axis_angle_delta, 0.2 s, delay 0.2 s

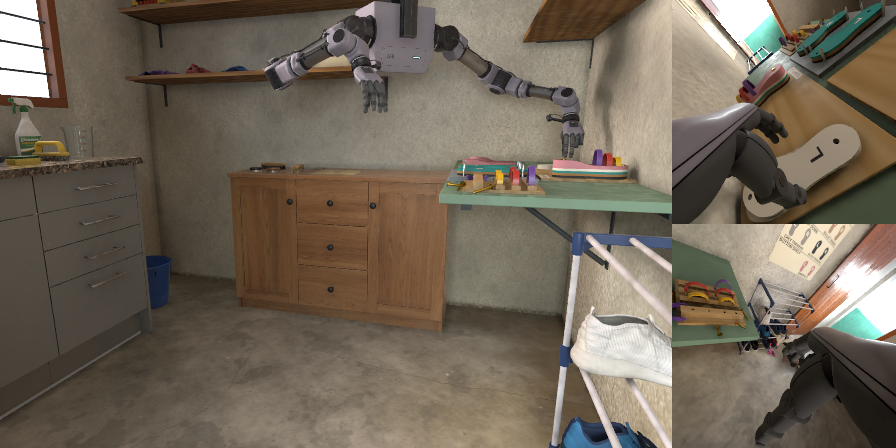R 412 -310 1102, 0 0 -100, 100 0 0, 96, tips 15 -12 123, 26 105 124, 5 106 125, -16 106 122, -40 102 103. L 387 603 932, 1 -1 -100, -76 65 -2, 74, tips 15 -2 124, 24 -91 125, 5 -92 125, -11 -40 66, -27 -38 60. Base. Camera 1718 -998 1049, -90 38 -22, 39 92 0

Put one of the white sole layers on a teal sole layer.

right position: 0.0 0.0 0.0
left position: 0.1 -0.1 -3.6; gripper: 7.3; thumb: 0.0 0.0 0.0; index: 0.0 0.0 0.0; middle: 0.0 0.1 0.0; ring: 0.0 0.0 0.0; little: 0.0 0.0 0.0
base: 0.0 0.0 0.0
